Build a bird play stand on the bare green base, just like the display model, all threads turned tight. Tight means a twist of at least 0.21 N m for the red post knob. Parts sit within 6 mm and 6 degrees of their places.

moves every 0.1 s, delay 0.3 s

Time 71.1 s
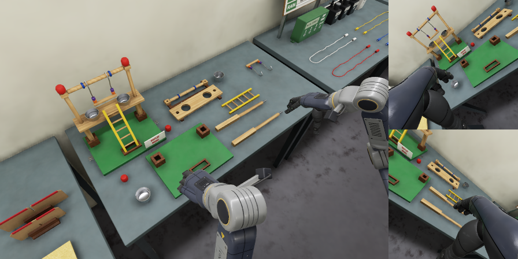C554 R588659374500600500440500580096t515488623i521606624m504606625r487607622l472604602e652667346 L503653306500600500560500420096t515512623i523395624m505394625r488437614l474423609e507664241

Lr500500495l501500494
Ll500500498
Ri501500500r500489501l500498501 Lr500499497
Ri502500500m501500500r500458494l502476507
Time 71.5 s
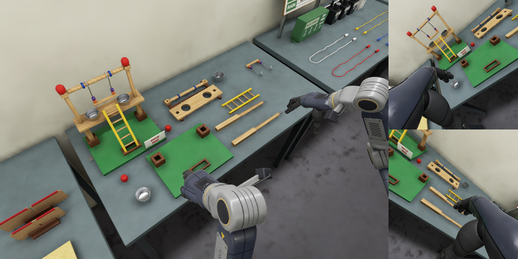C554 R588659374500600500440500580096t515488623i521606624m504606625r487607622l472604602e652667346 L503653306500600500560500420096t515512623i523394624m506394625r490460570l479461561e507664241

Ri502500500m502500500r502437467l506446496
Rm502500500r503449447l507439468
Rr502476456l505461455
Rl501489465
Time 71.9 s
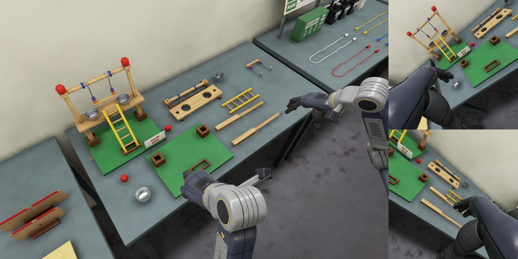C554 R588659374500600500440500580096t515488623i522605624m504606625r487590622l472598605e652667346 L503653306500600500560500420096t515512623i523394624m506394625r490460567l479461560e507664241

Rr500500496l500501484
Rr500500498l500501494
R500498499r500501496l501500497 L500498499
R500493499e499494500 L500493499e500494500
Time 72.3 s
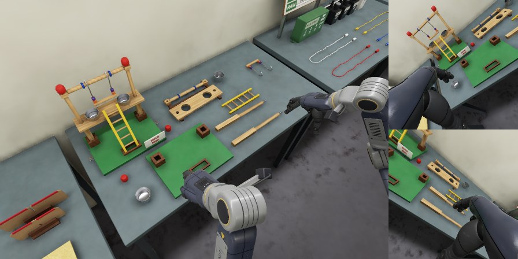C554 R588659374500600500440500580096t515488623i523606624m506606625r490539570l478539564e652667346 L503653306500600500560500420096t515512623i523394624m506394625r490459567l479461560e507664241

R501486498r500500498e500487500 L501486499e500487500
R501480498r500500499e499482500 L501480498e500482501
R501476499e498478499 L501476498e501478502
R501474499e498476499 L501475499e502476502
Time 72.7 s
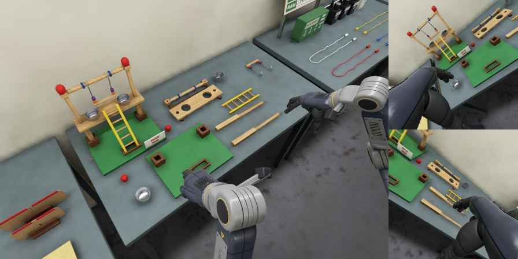C554 R587657375500600500440500580096t515488623i523606624m506606625r490540567l479539560e652666346 L502652306500600500560500420096t515512623i523394624m506394625r490459567l479461560e508663241

R501477499e498478499 L501477499e501478501
R500479499e499481500 L501479499e500480501
R500480499e499481500 L501480499e500481501
R501480499e499481500 L501480499e500481501
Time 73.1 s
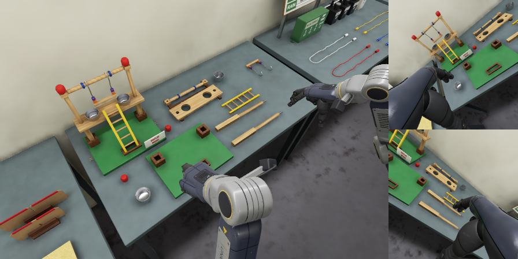C554 R588647374500600500440500580096t515488623i523606624m506606625r490540566l479539560e652656346 L502642306500600500560500420096t515512623i523394624m506394625r490459567l479461560e508653241

R501480499e500480500 L501479499e500480501
R501478499e499479500 L501478499e500479501
R501479499e499480500 L501479499e500480500
R501480499e499481500 L500480499e500481500
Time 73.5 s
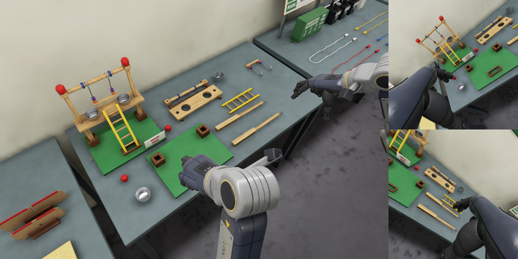C554 R588637374500600500440500580096t515488623i523606624m506606625r490540566l479539560e652645346 L503632306500600500560500420096t515512623i523394624m506394625r490459567l479461560e508642241

R501480499e499481500 L500480498e500481500
R501480499e499481500 L501480498e500481501
R501481498e500482500 L501481499e500482501
R501485498e501485501 L501486499e498486500
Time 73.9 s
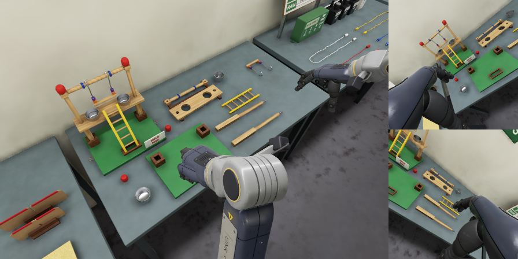C554 R588629374500600500440500580096t515488623i523606624m506606625r490540566l479539560e652638346 L503624306500600500560500420096t515512623i523394624m506394625r490459567l479461560e508635241

R500492499e501491501 L501492499e498492500
Re499498501
hold
hold
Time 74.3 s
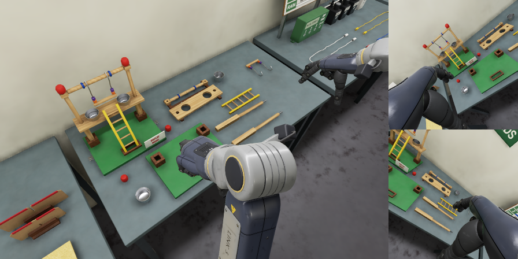C554 R588621374500600500440500580096t515488623i523606624m506606625r490540566l479539560e653629346 L503615306500600500560500420096t515512623i523394624m506394625r490459567l479461560e507627241

hold
hold
Re495503500
Re489508500
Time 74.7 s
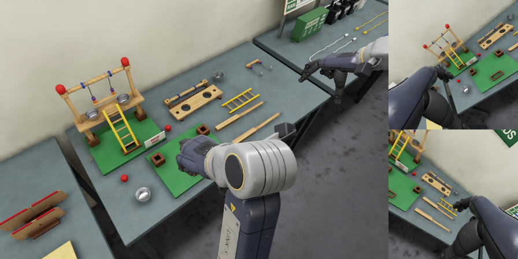C554 R587621375500600500440500580096t515488623i523606624m506606625r490540566l479539560e652630347 L502616306500600500560500420096t515512623i523394624m506394625r490459567l479461560e507627241

Re483511500
Re482511500
hold
hold
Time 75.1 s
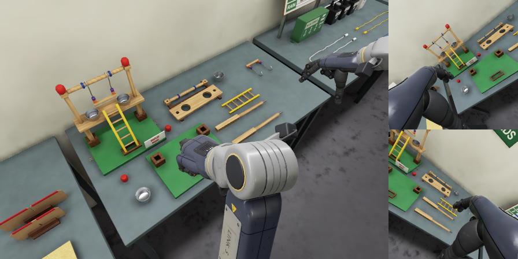C554 R588621374500600500440500580096t515488623i523606624m506606625r490540566l479539560e650631347 L503615306500600500560500420096t515512623i523394624m506394625r490459567l479461560e507627241

hold
hold
hold
R501499499
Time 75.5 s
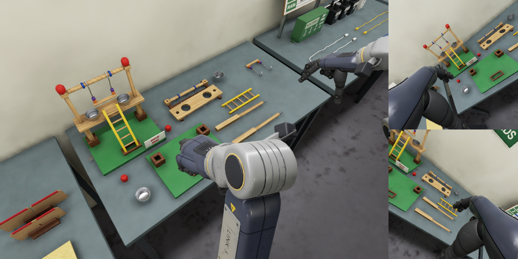C554 R587621374500600500440500580096t515488623i523606624m506606625r490540566l479539560e646634347 L502615306500600500560500420096t515512623i523394624m506394625r490459567l479461560e507626241

B503502500
B508505500
B515508500
B521511500
B527515500
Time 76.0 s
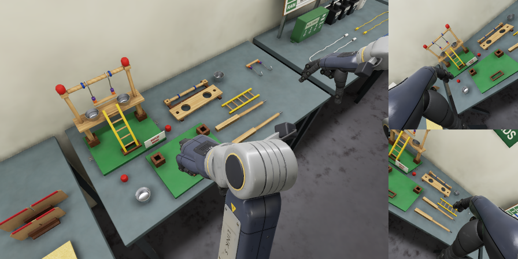C554 R587621374500600500440500580096t515488623i523606624m506606625r490540566l479539560e646634347 L502615306500600500560500420096t515512623i523394624m506394625r490459567l479461560e507626241

B533518500
B538520501
B542523501
B546525500
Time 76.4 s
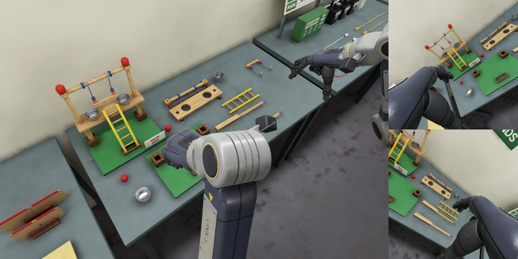C554 R579621379500600500440500580096t515488623i523606624m506606625r490540566l479539560e636634351 L494615311500600500560500420096t515512623i523394624m506394625r490459567l479461560e498627245

B549527500
B551528501
B553529501
B554529500
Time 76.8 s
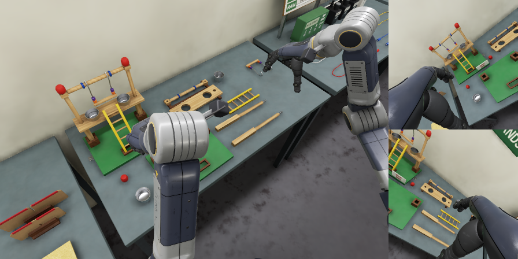C554 R559621387500600500440500580096t515488623i523606624m506606625r490540566l479539560e618634360 L475615319500600500560500420096t515512623i523394624m506394625r490459567l479461560e479626254

B553529500
B552528500
B551528501
B549527501
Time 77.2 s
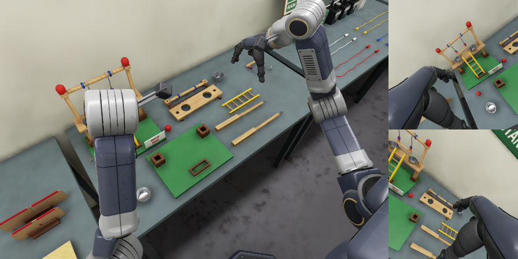C554 R535621398500600500440500580096t515488623i523606624m506606625r490540566l479539560e594634371 L450615330500600500560500420096t515512623i523394624m506394625r490459567l479461560e455626264

B546525500
B542522500
B537520500
B532518500
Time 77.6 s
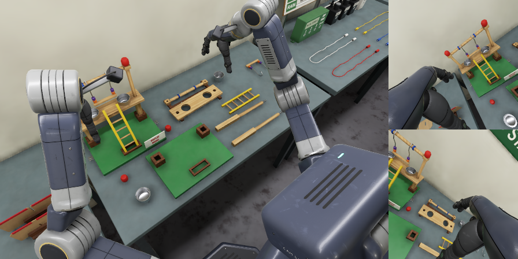C554 R511621409500600500440500580096t515488623i523606624m506606625r490540566l479539560e570634381 L427615340500600500560500420096t515512623i523394624m506394625r490459567l479461560e432626275

B527515500
B521511501
B515508501
B508505500
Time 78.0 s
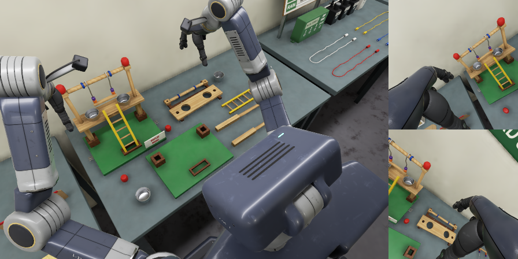C554 R492621417500600500440500580096t515488623i523606624m506606625r490540566l479539560e550634390 L408615349500600500560500420096t515512623i523394624m506394625r490459567l479461560e412626284

hold
hold
hold
hold
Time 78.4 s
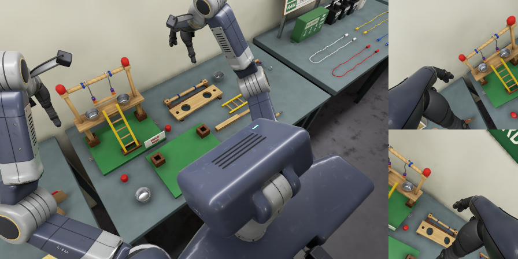C554 R486621420500600500439500580096t515488623i523606624m506606625r490540566l479539560e545634392 L401616351500600500560500420096t515512623i523394624m506394625r490459567l479461560e407626285

hold
hold
hold
hold
